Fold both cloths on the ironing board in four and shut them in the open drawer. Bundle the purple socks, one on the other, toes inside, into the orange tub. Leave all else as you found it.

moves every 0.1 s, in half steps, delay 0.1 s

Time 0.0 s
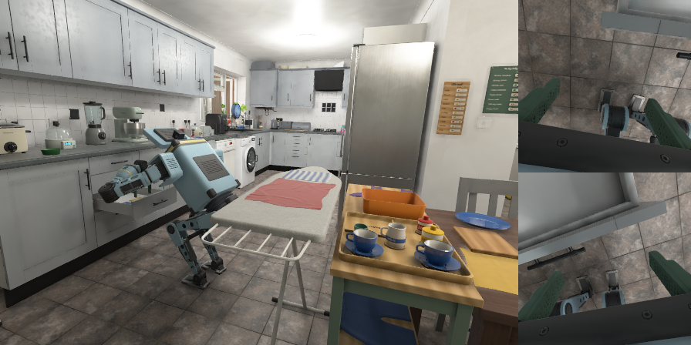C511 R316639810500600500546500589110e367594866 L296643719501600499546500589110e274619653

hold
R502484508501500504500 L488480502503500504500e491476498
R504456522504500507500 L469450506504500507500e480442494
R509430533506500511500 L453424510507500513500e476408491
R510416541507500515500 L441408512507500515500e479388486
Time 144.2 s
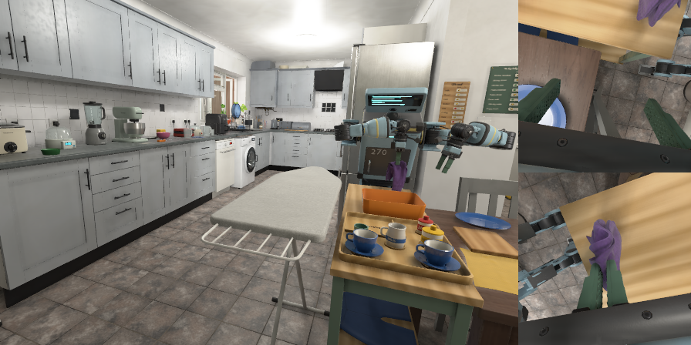C511 R693563627503600507457507410007e620520648 L734563595473596510535500594110e821522612

R479550455511500494500
R479548455511500494500
R479548457511500494500
R481548457511500494500
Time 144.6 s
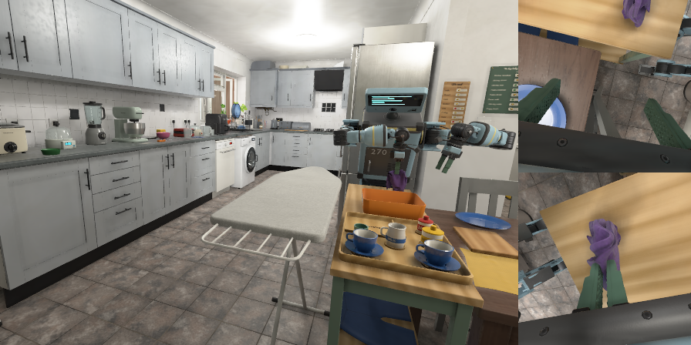C511 R688574618507599515457517411007e619527649 L734563595473596510535501594110e821522612

R481548457511500496500
R479548455511500496500
R479548455511500494500
R479546457511500494500
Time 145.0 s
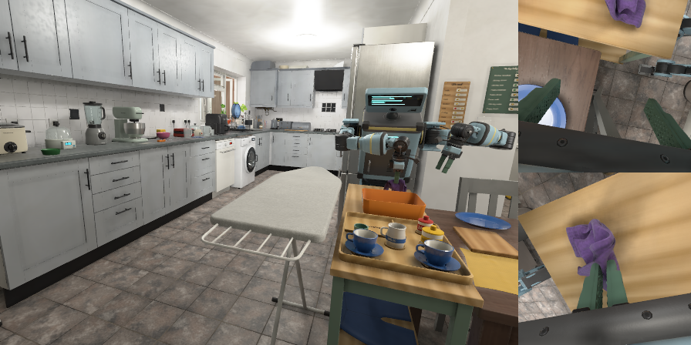C511 R684584608511596524458527413007e622533648 L734563595473596510535500594110e821522612

R480540461509500496500
R485532464509500496500
R485524466509500496500
R485520468507500496521
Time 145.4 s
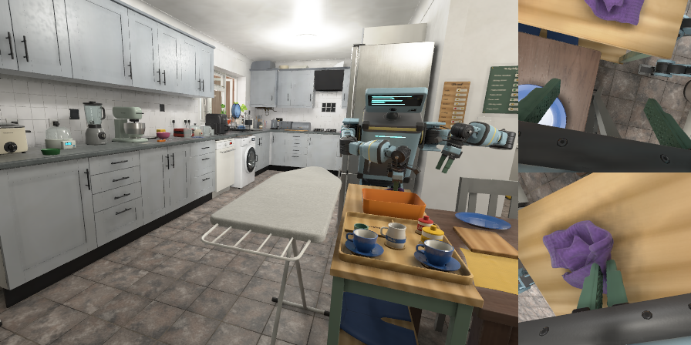C511 R680593599515594532460535416007e630538646 L734563595473596510535500594110e821522612

R490512482504500497500
hold
hold
hold
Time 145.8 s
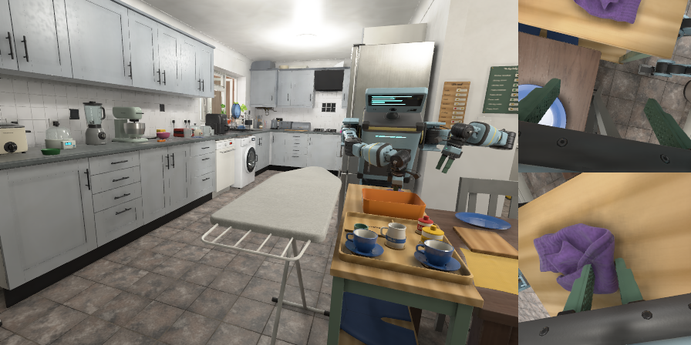C511 R678596595517592536460540417028e635539645 L734563595473596510535500593110e821522612

hold
hold
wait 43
R499498496496500503500
R492490481480500510500
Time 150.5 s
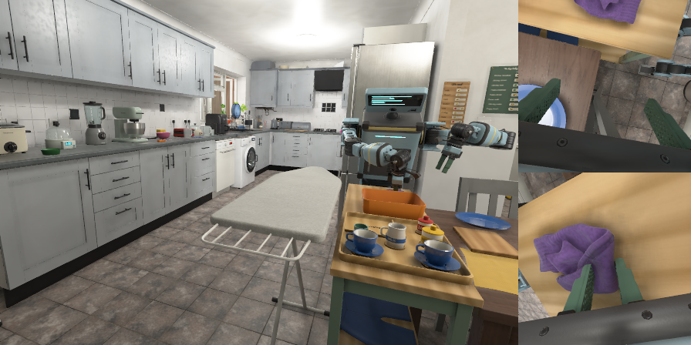C511 R678596595517592535460539417028e635539645 L734563595473596510535500594110e821522612

R483476469465500517500e462466506
R485444477463500518500e455450507
R489418498470500514540e451444510
R481416526478498511540e437450521
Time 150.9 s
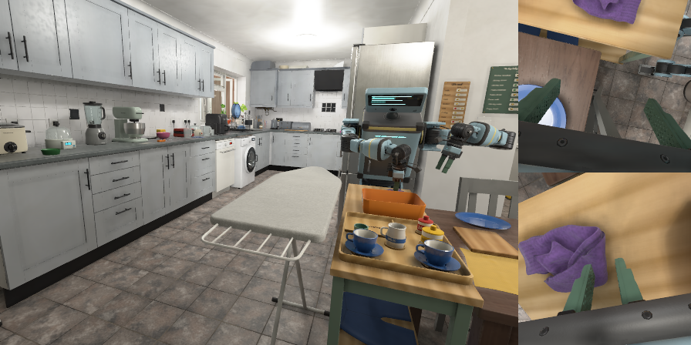C511 R675589590507599515457517411028e628532646 L734563595472596510535500594110e821522612

R466426552485496507540e425458532
R453440569491494504540e419468541
R447456578496494501540e420478547
R445460581500494500538
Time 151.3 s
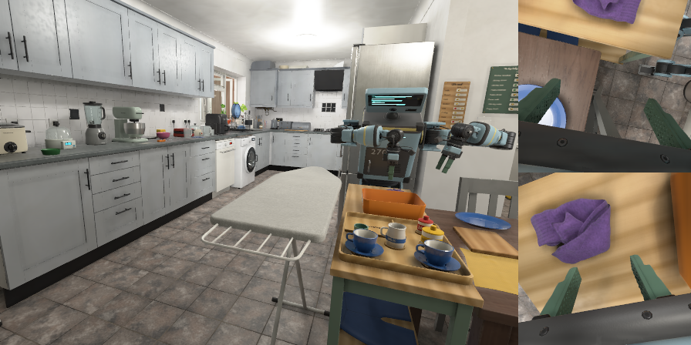C511 R669573600501600502459502409072e613523652 L734563595472596510535500594110e821523612

R445462581500494500500
R453468569500494502500
R464476552500496502500
R481486528
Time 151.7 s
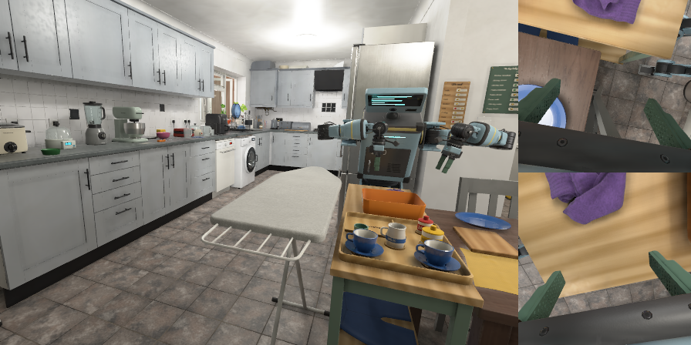C511 R657565617500600500463500407110e597519664 L734563595472596510535500594110e821523612

R494496509502498500500
hold
hold
R478498504499500496500 L475514515497500496460
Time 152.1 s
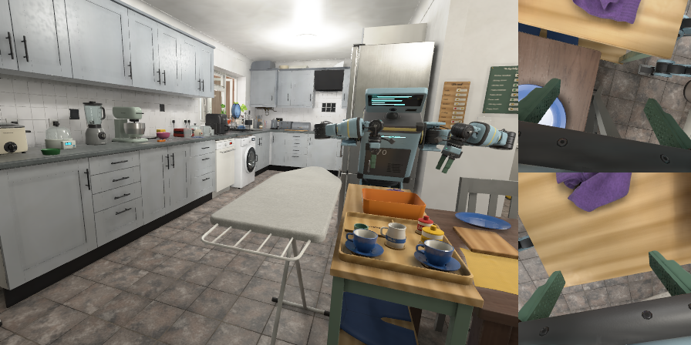C511 R655563620500600500465500407110e594519666 L734563595472596510535500594110e821523612

R455496507496500491500 L449528531492500491460
R433496512495500487500 L429538543487500488460
R422496516495500485500e444508577 L420542549487500486460
R419494515495500485500e449506580 L417546552487498486473e397504454
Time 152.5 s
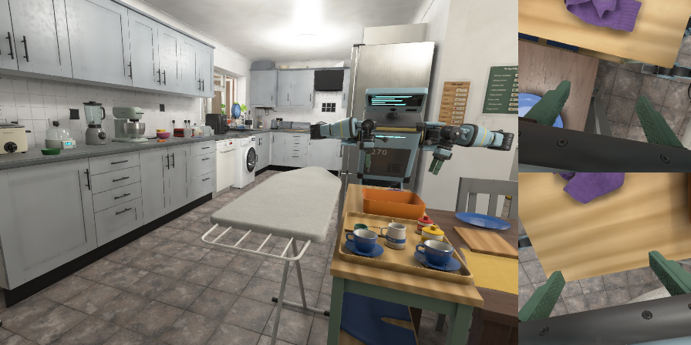C511 R644562622507600498465500406110e584521679 L722570602479598504536504593071e807524604

R417492515495500485500e457508580 L417546552485498487500e383504459
R417492515493500485500 L419546551485500487500e377508468
R418494517493502485500 L422546549487500488500e375512479
R420492516494502483500 L435546540490498490500e396514489
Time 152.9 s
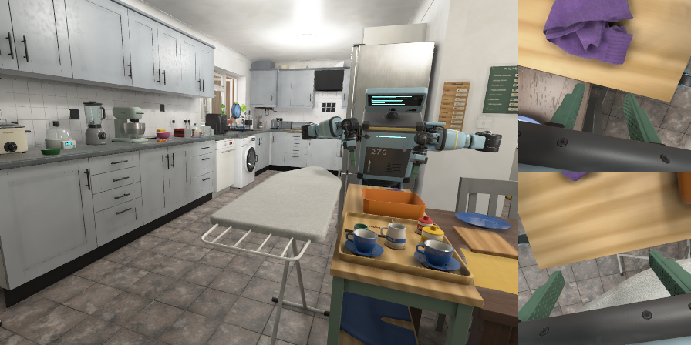C511 R628561625518598493465500406110e577522692 L706579612489599494536509593051e787525597

R419492515495500485500 L453548530493498493500
R419492515493500485500 L473550518495500497500
R423494514495500485500 L487552507
R437494511496500489500 L495550503500500498500
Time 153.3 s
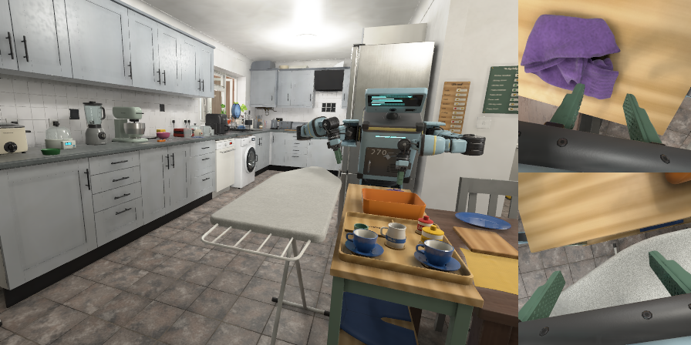C511 R610559629530595489464500407110e573525707 L695589619495599488536513593051e769529596

R453494510496500493500 L498546500
R475498505 L500530500
R492500502500500498500
hold
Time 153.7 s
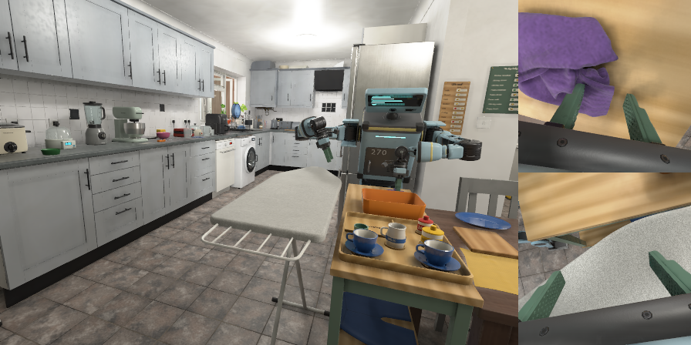C511 R600558631536592486464500407110e572525713 L695599619496599488536513593051e767535597

hold
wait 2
L502502500
L502504500
L500506500
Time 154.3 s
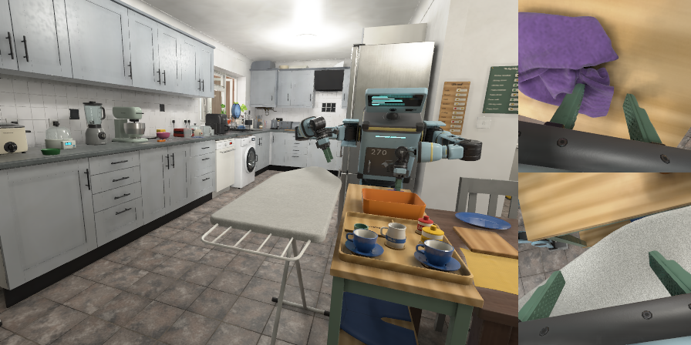C511 R600558631537592486464500407110e571525713 L695599619495599488536513593051e768535597

L498506498500500500490
L497504496
L498502492500500500480
L498500492
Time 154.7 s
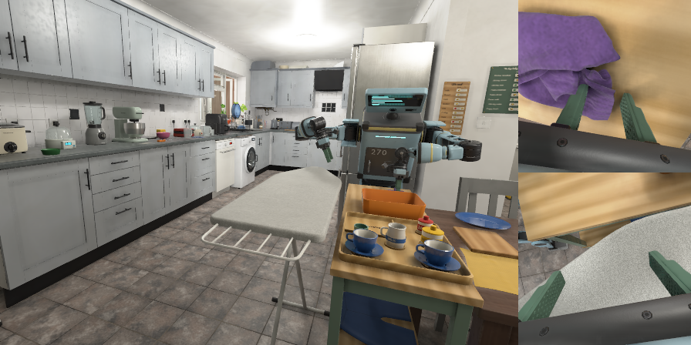C511 R600558631536592486464500407110e571525713 L695600619495599488536513592041e768536597

L496500493500500500490
L496502491
L496506491500500500490
L496506491
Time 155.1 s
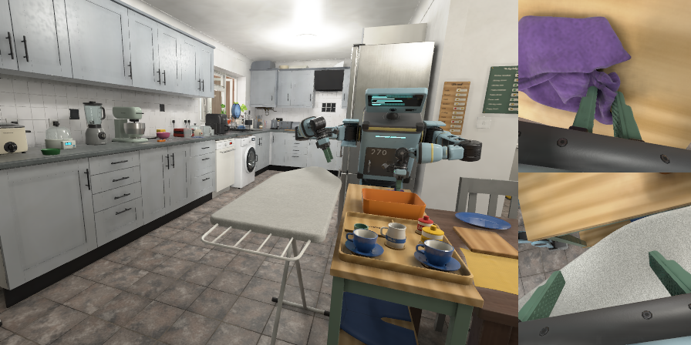C511 R600558631536592486464500407110e571525713 L694600617495599488536513592014e768536597

L496508493500500500494
L496506493500500500494
L498506492
hold
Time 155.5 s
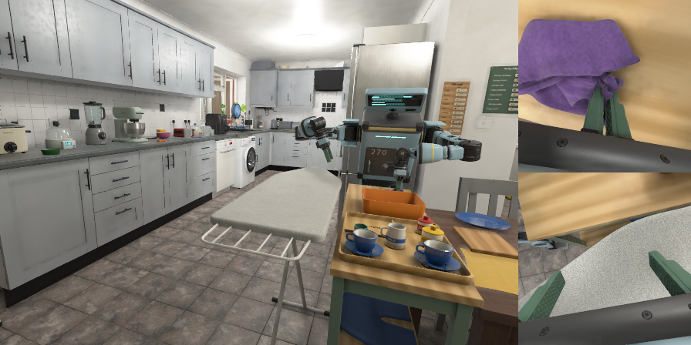C511 R600558631536592486464500407110e571525713 L693600615495599488536513592005e767536597

hold
L502506498500500500490
hold
hold
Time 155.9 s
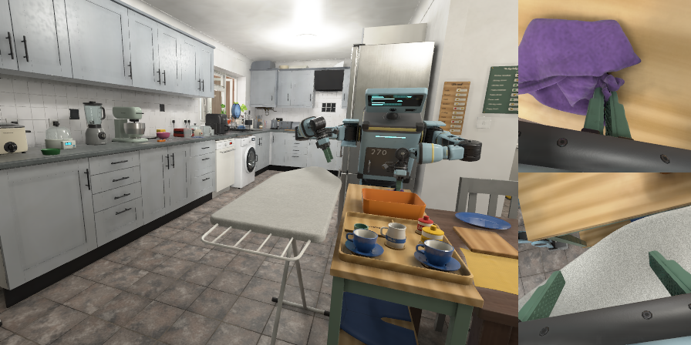C511 R600558631536592486464500407110e571525713 L693600615495599488536513592005e768536597

hold
L495470495506502499500
L490438490509504496500
L487420484509506496500
L485414487509508496500
